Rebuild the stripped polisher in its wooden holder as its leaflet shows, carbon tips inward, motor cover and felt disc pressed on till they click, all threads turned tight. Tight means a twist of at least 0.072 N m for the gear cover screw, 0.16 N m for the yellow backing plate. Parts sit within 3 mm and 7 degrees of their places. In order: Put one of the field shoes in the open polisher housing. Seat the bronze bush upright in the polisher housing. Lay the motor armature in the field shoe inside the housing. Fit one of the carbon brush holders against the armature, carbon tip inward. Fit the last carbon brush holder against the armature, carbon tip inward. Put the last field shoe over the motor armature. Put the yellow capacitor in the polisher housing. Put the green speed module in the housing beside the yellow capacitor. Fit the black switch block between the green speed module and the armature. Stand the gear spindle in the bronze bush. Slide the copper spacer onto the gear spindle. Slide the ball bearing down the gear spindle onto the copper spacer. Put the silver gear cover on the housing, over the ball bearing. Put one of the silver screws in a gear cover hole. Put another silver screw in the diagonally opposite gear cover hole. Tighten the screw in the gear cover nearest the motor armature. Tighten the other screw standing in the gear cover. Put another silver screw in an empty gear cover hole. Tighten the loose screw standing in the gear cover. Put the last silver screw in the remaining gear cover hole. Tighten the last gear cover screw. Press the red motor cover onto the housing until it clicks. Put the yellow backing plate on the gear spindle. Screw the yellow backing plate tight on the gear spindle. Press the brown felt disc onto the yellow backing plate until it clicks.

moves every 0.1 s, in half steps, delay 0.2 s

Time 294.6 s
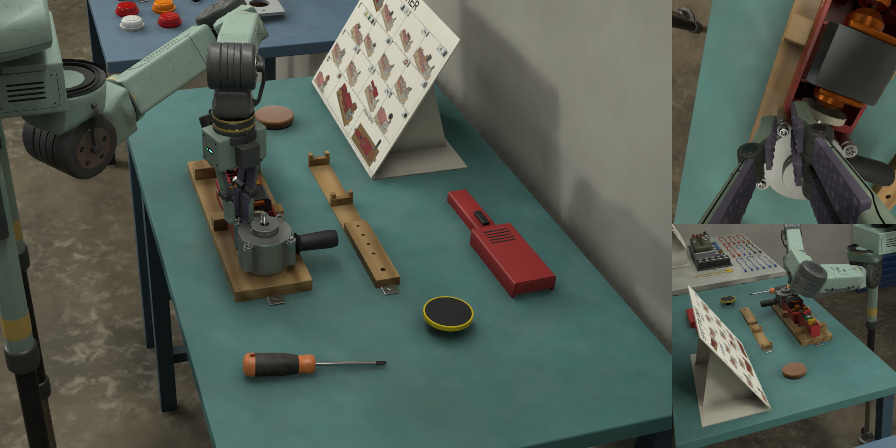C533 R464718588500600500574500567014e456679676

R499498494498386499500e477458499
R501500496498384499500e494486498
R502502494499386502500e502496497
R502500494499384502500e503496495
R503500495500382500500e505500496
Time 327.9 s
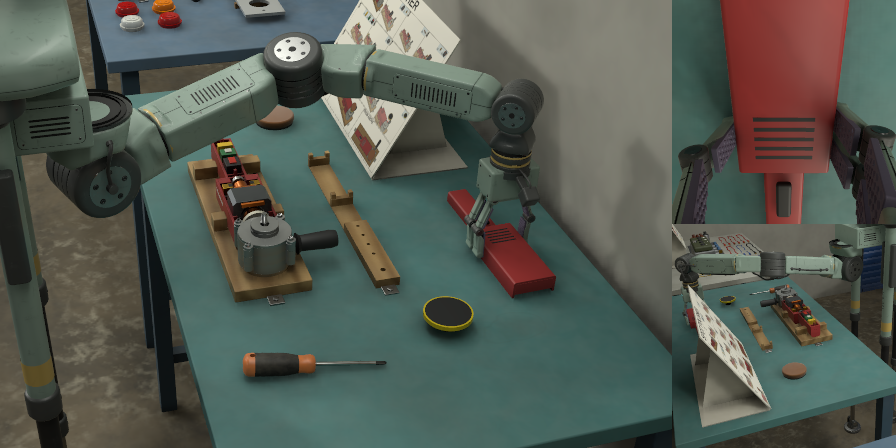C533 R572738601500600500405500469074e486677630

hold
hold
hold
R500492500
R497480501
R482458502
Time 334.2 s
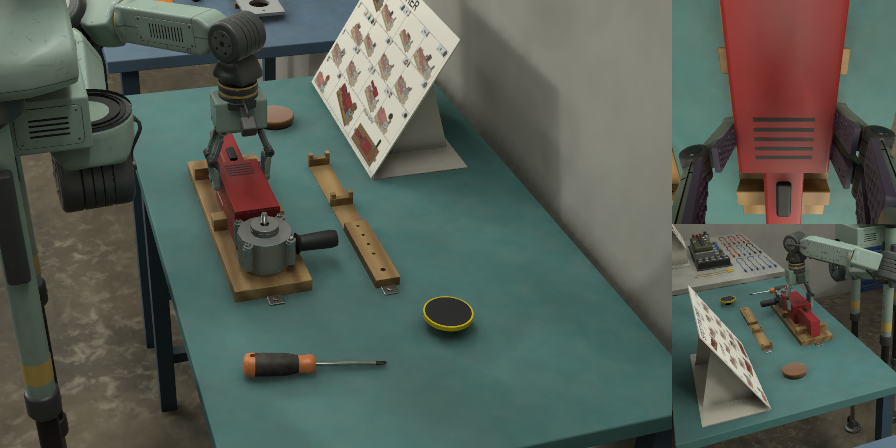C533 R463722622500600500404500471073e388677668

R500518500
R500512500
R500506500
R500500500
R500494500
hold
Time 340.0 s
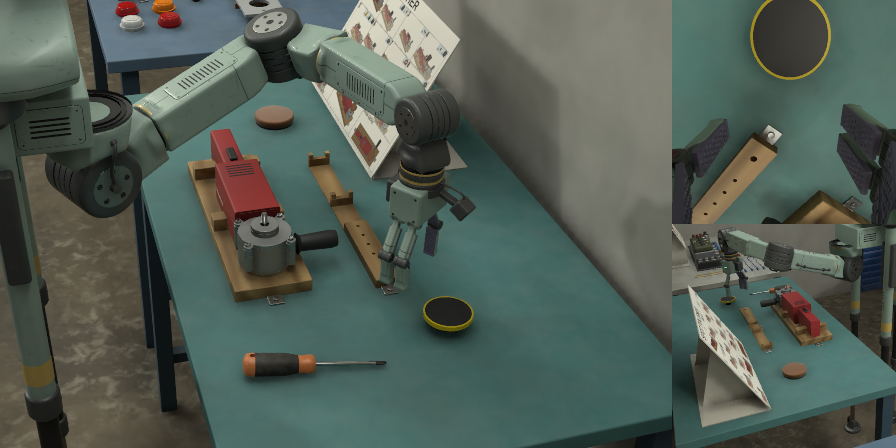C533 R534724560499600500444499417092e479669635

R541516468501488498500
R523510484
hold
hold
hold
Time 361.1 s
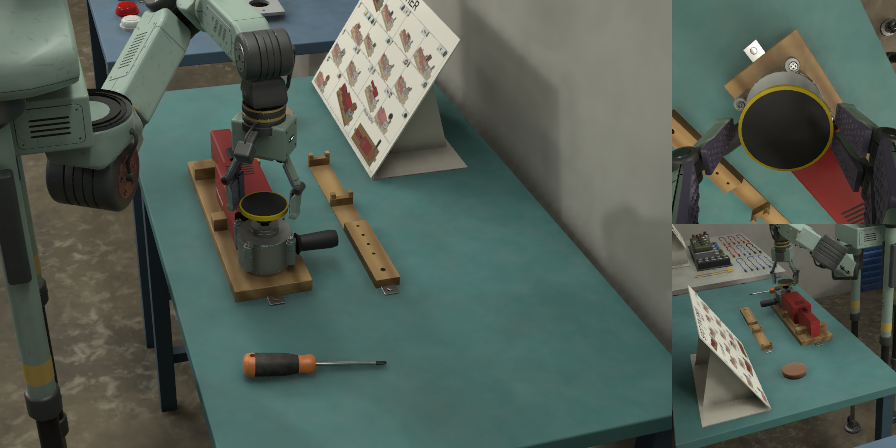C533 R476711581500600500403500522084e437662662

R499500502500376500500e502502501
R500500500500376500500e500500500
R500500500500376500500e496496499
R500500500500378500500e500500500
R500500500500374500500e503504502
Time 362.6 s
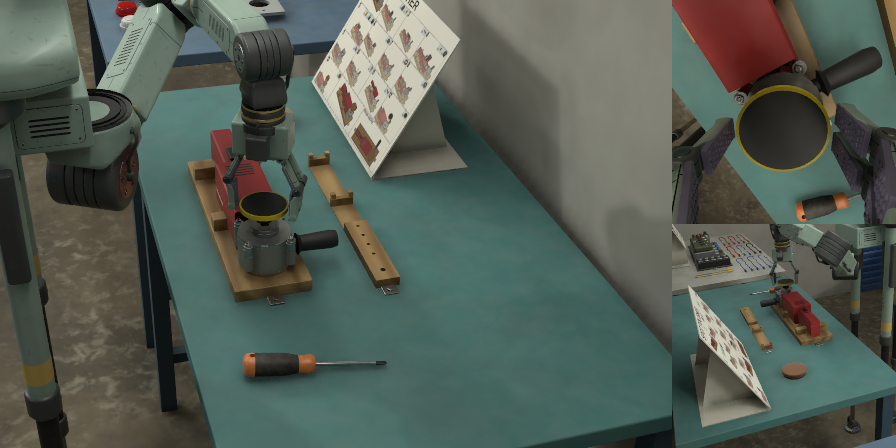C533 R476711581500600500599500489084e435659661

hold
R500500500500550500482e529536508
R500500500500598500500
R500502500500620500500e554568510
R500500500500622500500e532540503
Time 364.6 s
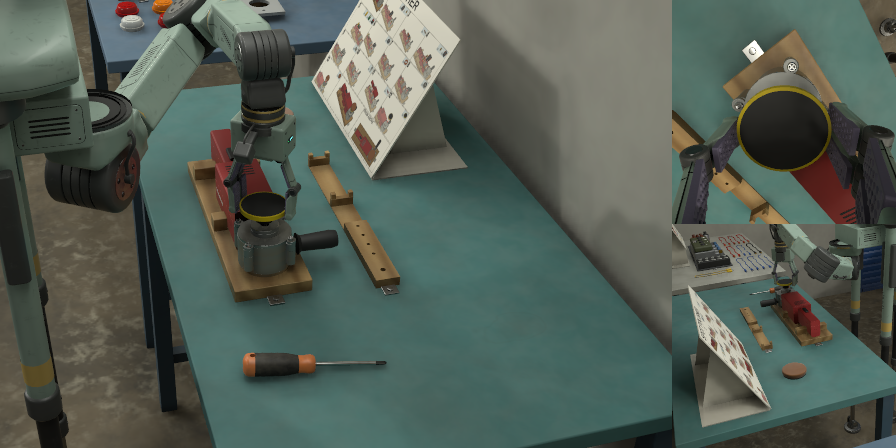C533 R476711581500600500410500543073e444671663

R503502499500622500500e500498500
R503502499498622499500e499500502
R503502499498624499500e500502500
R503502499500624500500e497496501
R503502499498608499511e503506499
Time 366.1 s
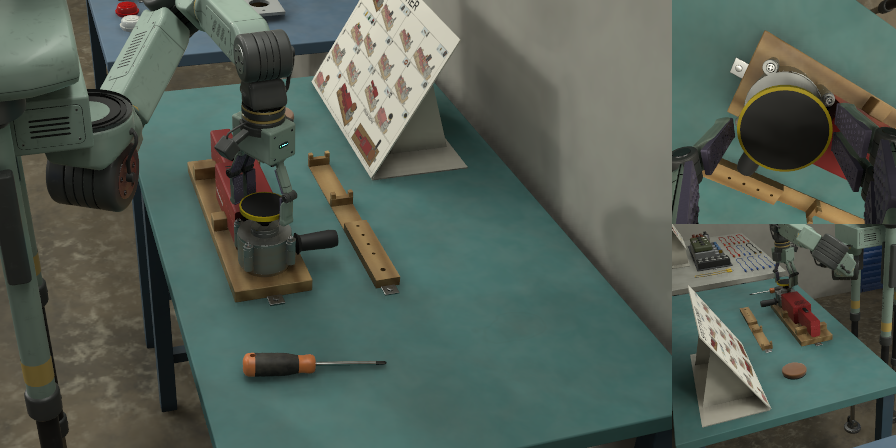C533 R476711581500600500422500562084e437662662

R500500500500376500500e499500502
R500500500500376500500e497498501
R500500500500374500500e502506504
R500500500500378500500e502504501
R500500500500380500500e499500502
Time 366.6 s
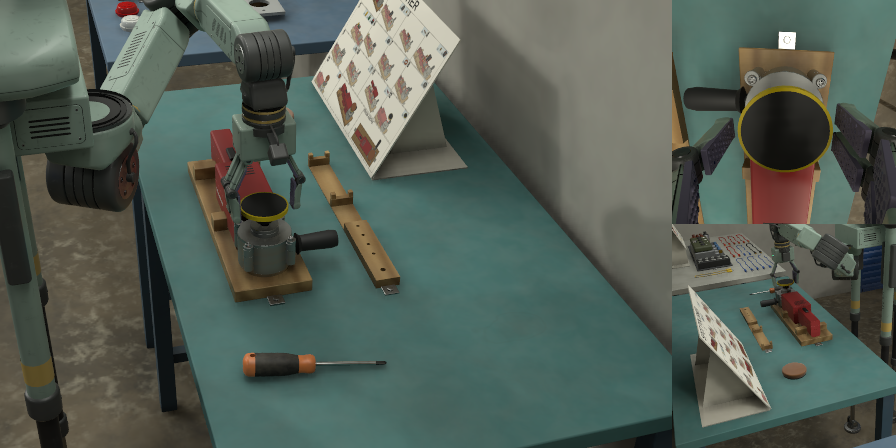C533 R476711581500600500410500457084e437662662

R500500500500378500500e494492498
R500500500500374500500e502502501
R498500499500376500500e502504501
R500500500500378500500e500500500
R500500500500378500500e496494499
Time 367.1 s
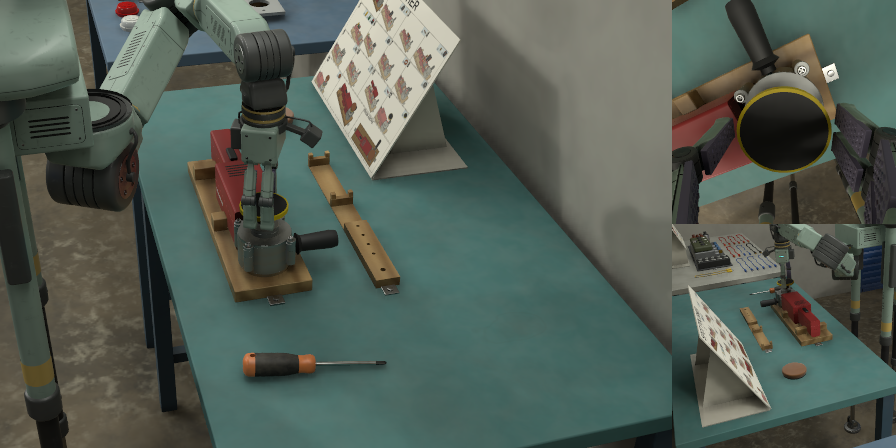C533 R476711581500600500498500400084e436661662

R500500500500378500500e500500500
R500500500500378500500e502502501
R500500500500380500500e502502501
R500500500500384500500e483478493
R498500499499424502500
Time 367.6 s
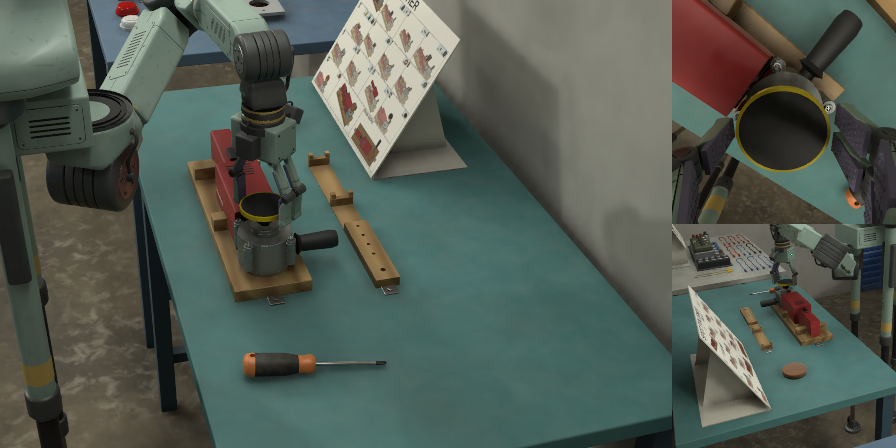C533 R476711581500600500587500451084e436661662

hold
R500500500500496500500
hold
hold
R500500500500548500482
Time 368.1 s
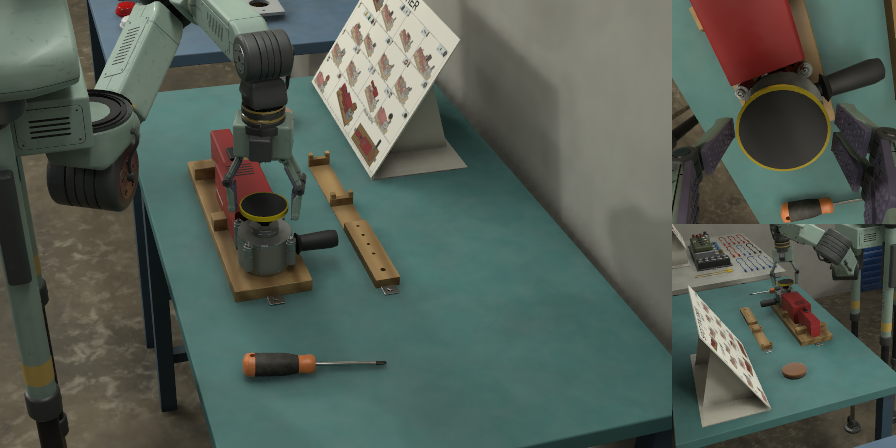C533 R476711581500600500600500494084e433658661

R500500500500596500500e552566516
R500500500500620500500
R500502500500620500500e544556506
R501502498500622500500e519520501
R500502500500620500500e504504501
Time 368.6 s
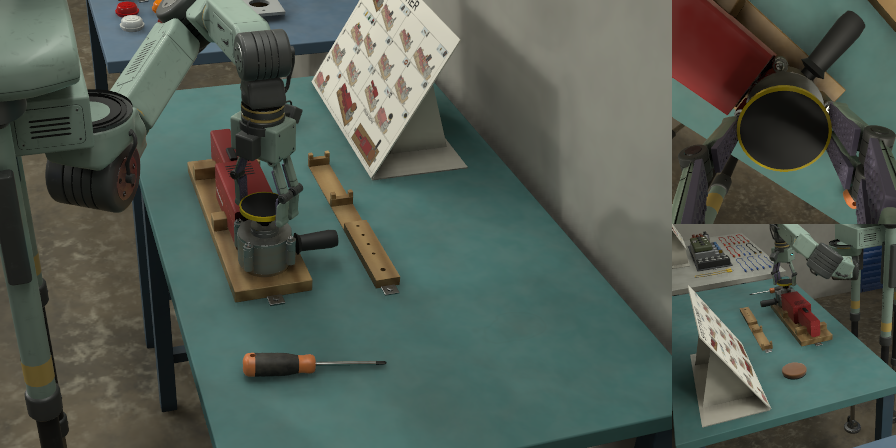C533 R476711581500600500576500435073e441668663

R500502500500620500500e502502501
R500502500500622500490e502504501
R500502500500622500500e502504501
R502502501500620500500e502504501
R502502501500622500500e499502502
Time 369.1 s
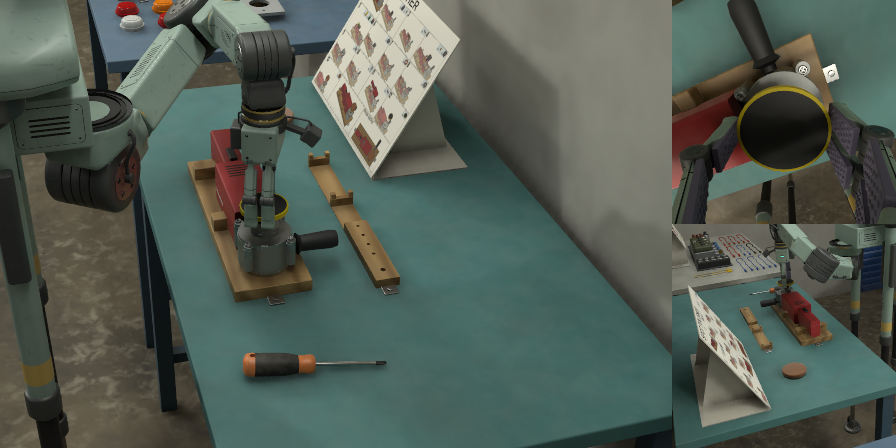C533 R476711581500600500479500402073e444671663

R502502501500620500500e497498501
R502502501500620500500e497498501
R502502501498620499500e497500501
R502502501500620500500e499502502
R502502501500618500500e494494501
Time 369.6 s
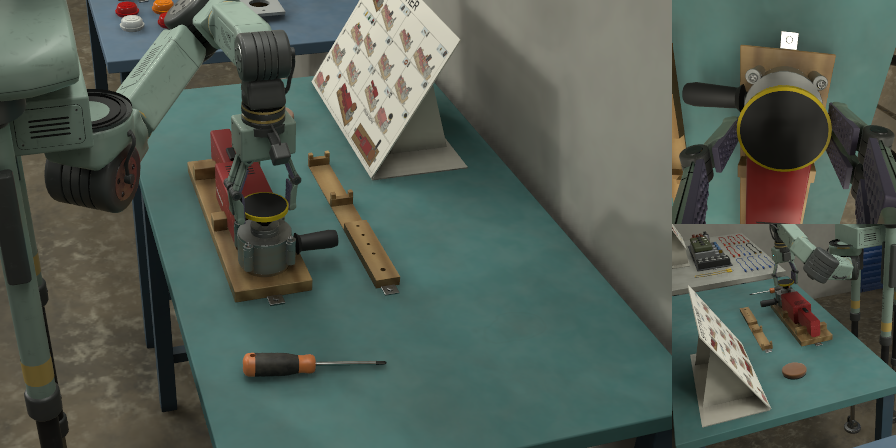C533 R476711581500600500404500472073e445672663

R502502501500594500500e493492500
R502502501500572500500e502502501
R502502501500558500500e500500500
R503502499500556500500e503502499
R503502499500556500500e504506501
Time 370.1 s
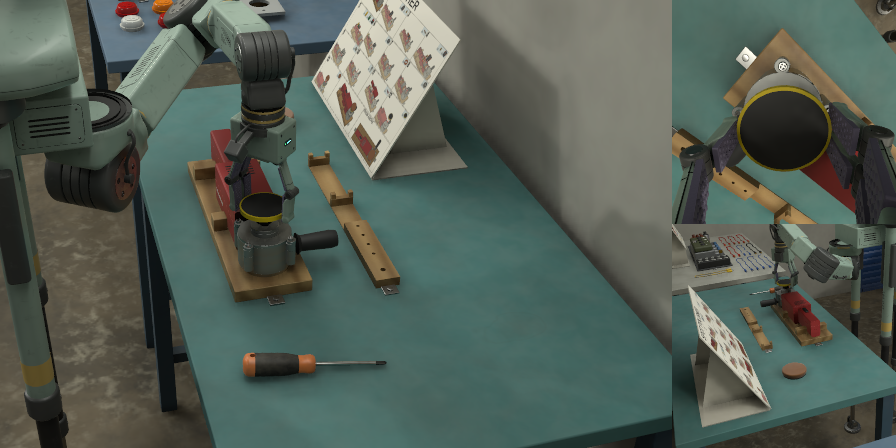C533 R476711581500600500416500555073e444671663

R503502499500556500500e500500500
R503502499500556500500e497496501
R503502499500556500500e493490500
R503502499500556500500
R503502499500556500500e503506502
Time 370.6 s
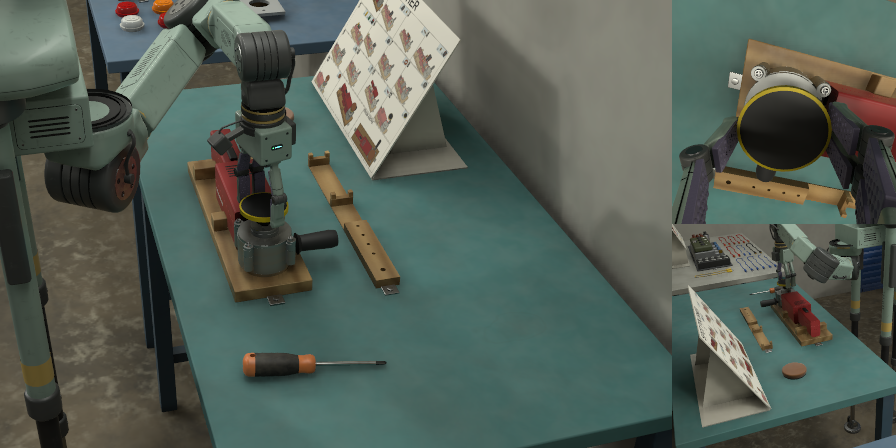C533 R476711581500600500453500588073e444671663

R503502499500556500500e498500503
R503502499500556500500e492490502
R503502499500556500500e494494501
R503502499498556499500e502506501
R503502499498556499500e499502502
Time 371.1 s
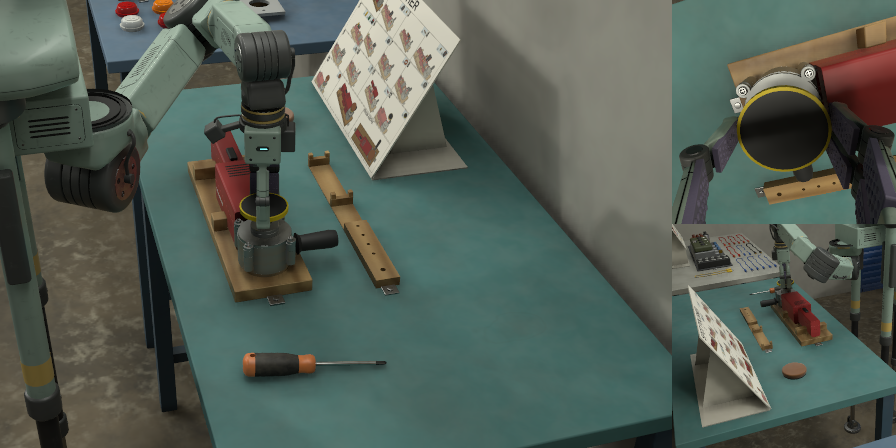C533 R476711581500600500503500600073e444671663

R503502499500552500500e502502501
R503502499500532500500
R503502499498512499500
hold
hold
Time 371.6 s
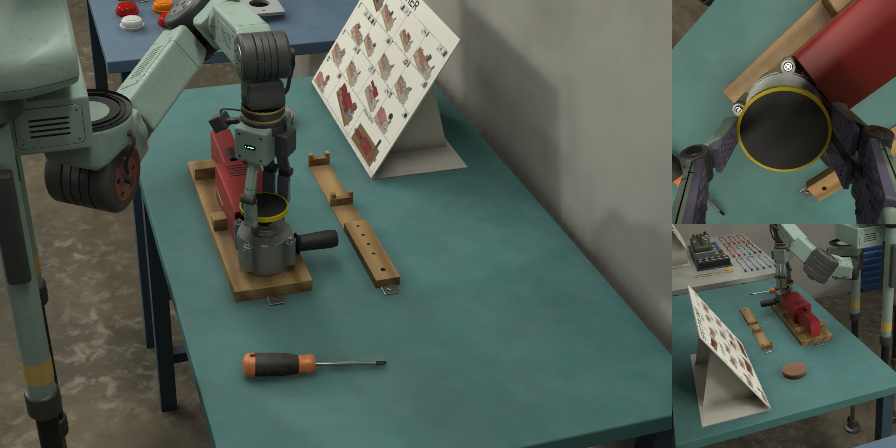C533 R476711581500600500541500591073e445672663

R500500500500500500500
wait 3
R503500499500452500511
R503500499500404500500e451436493
R502500501500380500500e448434491
R500500500500378500500e475472497
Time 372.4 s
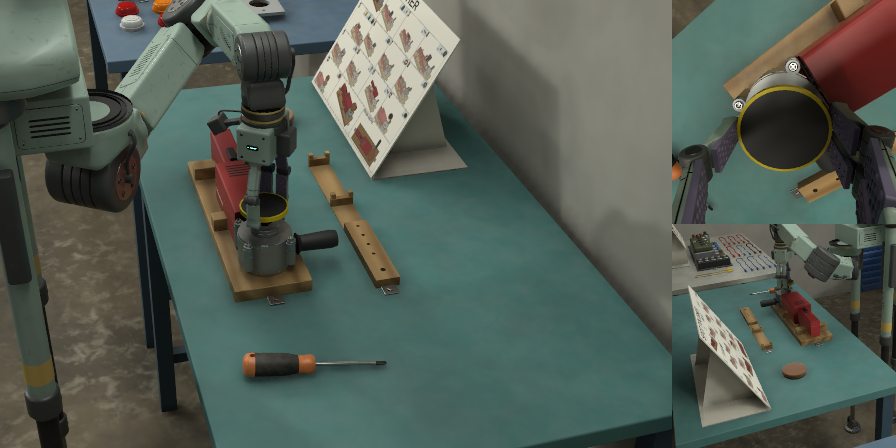C533 R476711581500600500522500598075e444670663

R500502500498378499500e494498501
R500502500498380499500e499502502
R500500500500380500500e496496499
R500498500500382500500e497496498
R502500501500380500500e498498499
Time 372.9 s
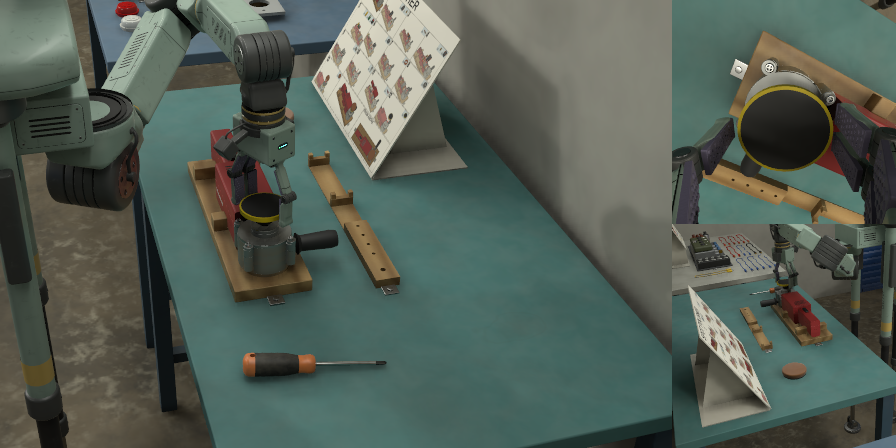C533 R476711581500600500424500565084e437662662

R500500500500380500500e501502503
R500500500500378500500e502502501
R500500500500380500500e499500502
R500500500500380500500e503506502
R500500500500388500500e502506504
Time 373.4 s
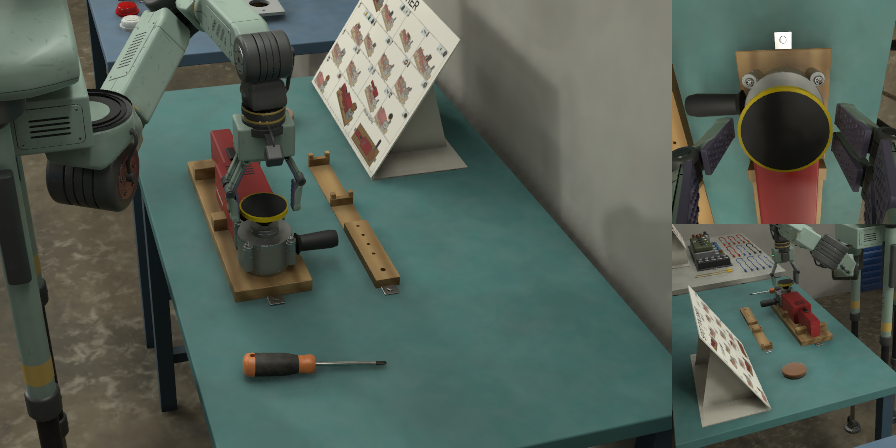C533 R476711581500600500406500465084e437662662

R500500500500428500500
R500500500500470500500e499500502
hold
hold
R500500500500502500482
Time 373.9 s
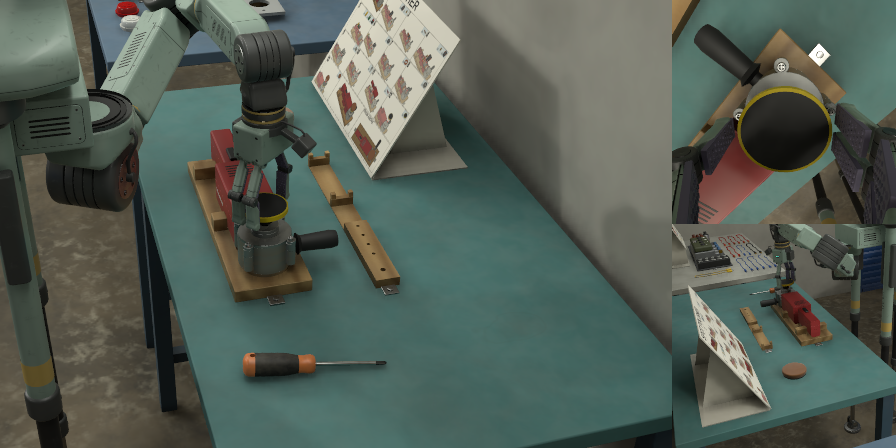C533 R476711581500600500447500415084e437662662

hold
hold
hold
hold
hold
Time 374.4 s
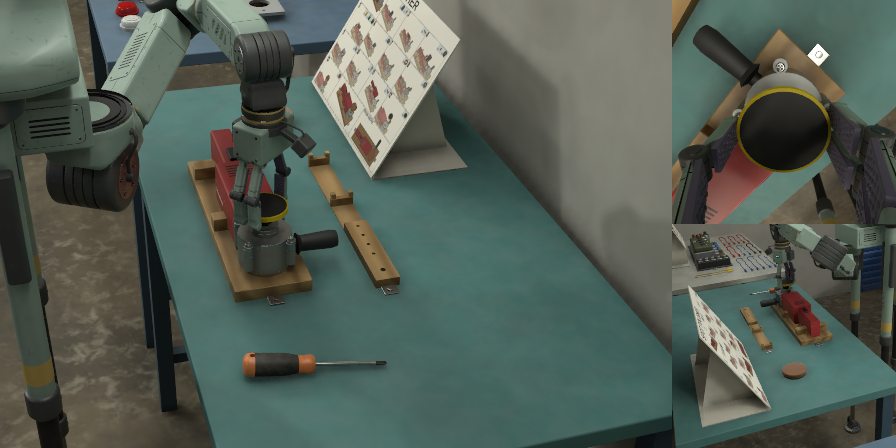C533 R476711581500600500446500416073e437662662

R500500500500504500500
R500500500500522500490
R502500501500542500500
R502500501500552500500
R502500501500554500500
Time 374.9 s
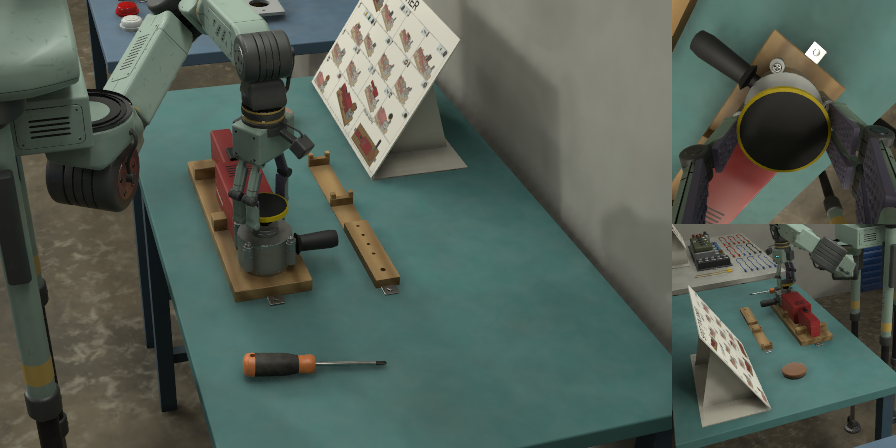C533 R476711581500600500438500422073e438664662

R502500501500556500500
R502500501500556500500e513518502
R502500501500556500500e502502501
R502500501500554500500
R502500501500554500500e500500500
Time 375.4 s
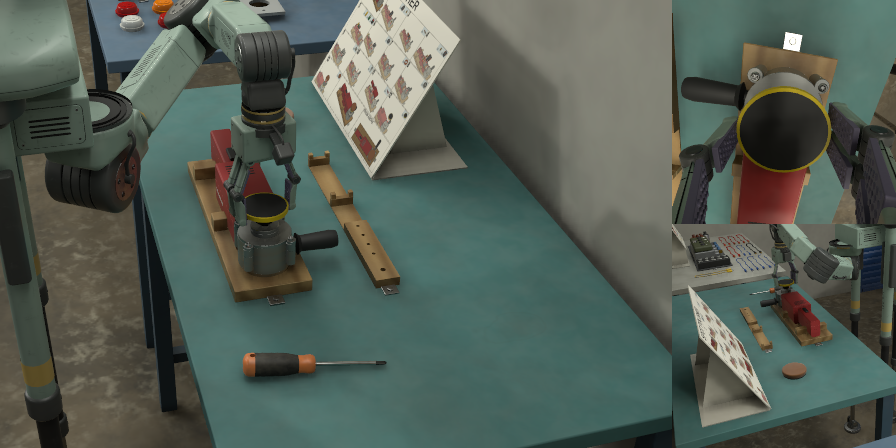C533 R476711581500600500408500461073e444672663

R502500501500556500500e496494499
R502500501500558500500e490488500
R502500501500556500500e500500500
R502500501500556500500e502504501
R502500501500554500500e497498501
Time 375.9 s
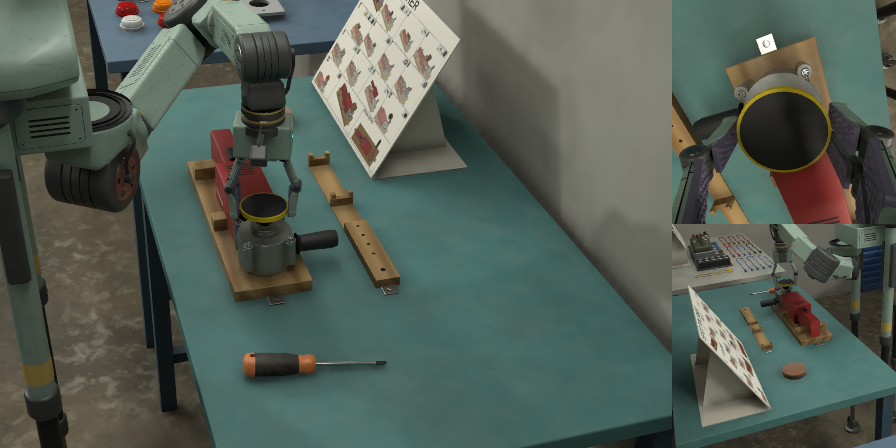C533 R476711581500600500400500509073e444671663

R500500500500482500500e498496499
hold
hold
hold
hold
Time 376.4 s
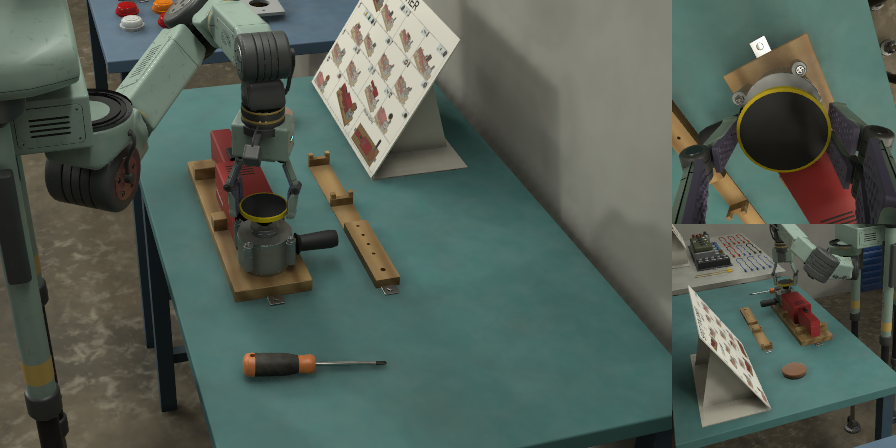C533 R476711581500600500401500516073e444671663

R500498500500518500500e503500499
R500496500500534500500e494490498
R500496500500530500500
hold
hold
hold
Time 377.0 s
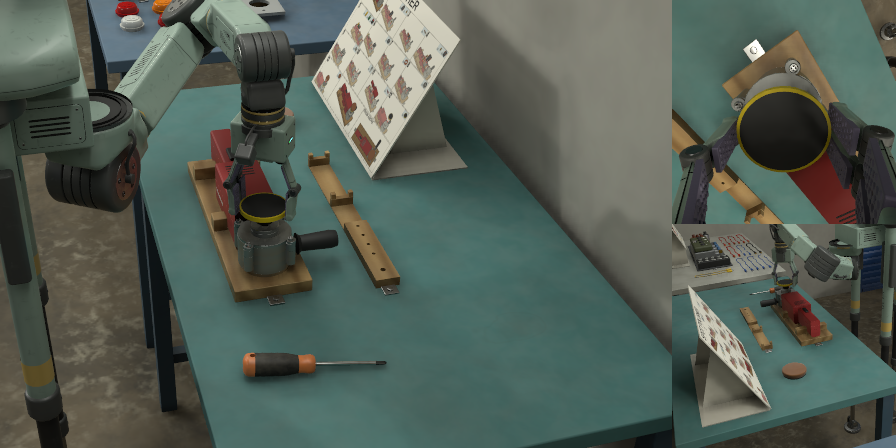C533 R476711581500600500405500531073e443670663

R500500500500500500500
hold
hold
hold
R500500500500500500515
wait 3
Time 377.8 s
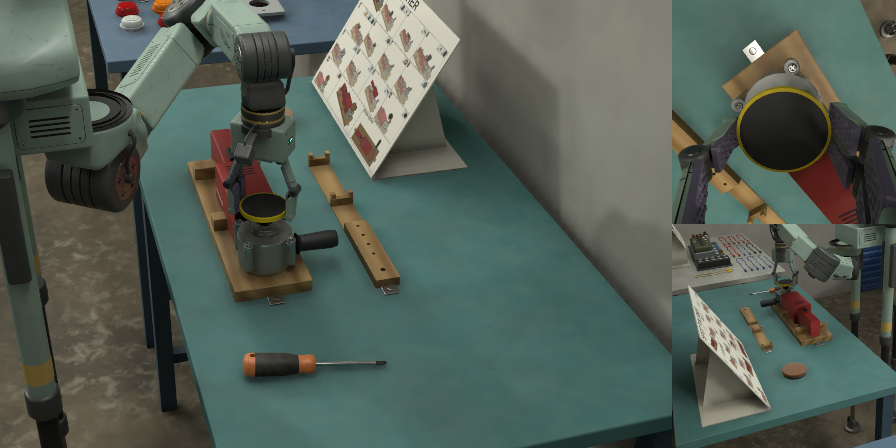C533 R476711581500600500405500532076e444671663

hold
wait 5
R500496500500502500500
R500494500
hold
hold
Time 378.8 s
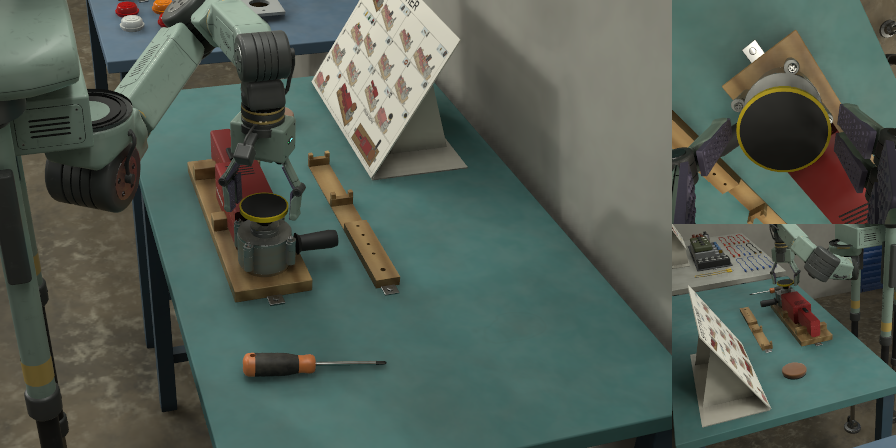C533 R476711581500600500405500532088e444671663

hold
R500490500
R499480504
R499468526
R500464553500498500510e444496518
R499476582e403490525
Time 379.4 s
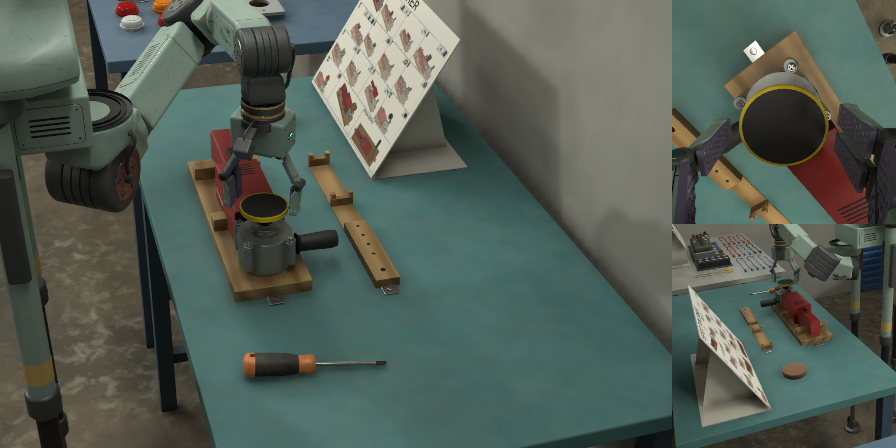C533 R476708581500600500406500533088e444670663

R497494600500498500500e375492526
R497508607500498500500e379504521
R497514610e383504512
R497516610503498499500e391498500
R499516608503496499500e406502496
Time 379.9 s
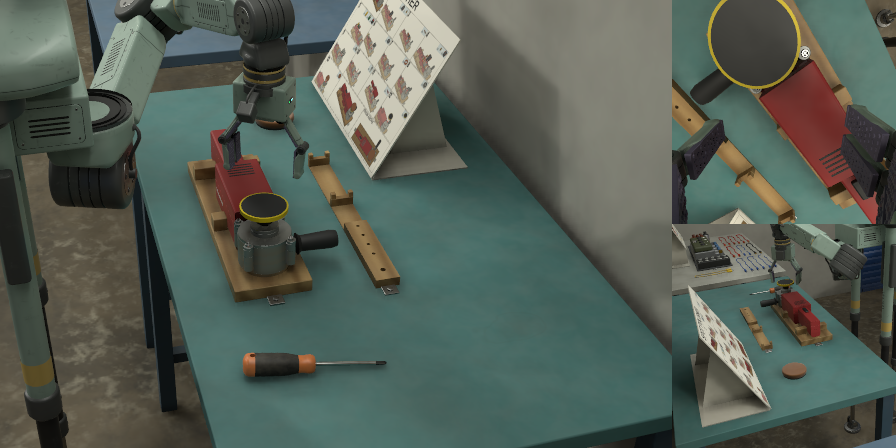C533 R475704602500600499405500532098e420670669

R499516608e416500491
R497518610500496500500e427502489
R497518610e441506491
R499516608503498499500e450496488
R499516608503498499500e461496490
